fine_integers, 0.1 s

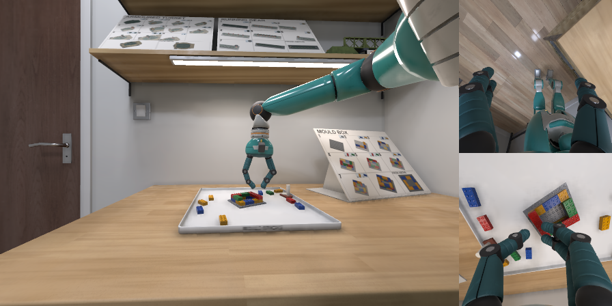R 442 -491 61, 3 3 -100, 75 66 4, 18, tips 0 -18 145, 12 17 147, -12 17 147. L 470 156 219, 0 0 -100, 0 -100 0, 126, tips 0 75 145, 12 -74 147, -12 -74 147. Base. Head -46 0. Camera 158 -65 161, 70 -72 0, -72 -70 0
44159,-49097,6139,12953,28465,573,1753,0,-1777,14544,1152,1702,14666,-1151,1669,14700,47005,15569,21920,31411,8,2,12610,0,7515,14544,1151,-7406,14654,-1152,-7406,14654,0,0,0,-8002,-14

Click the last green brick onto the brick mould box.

44249,-50235,5897,16973,26208,530,1788,0,-1768,14542,1151,1723,14662,-1151,1687,14696,47001,15567,21912,31408,14,-1,12610,0,7514,14544,1151,-7406,14654,-1152,-7406,14654,-9,3,3,-7981,-13
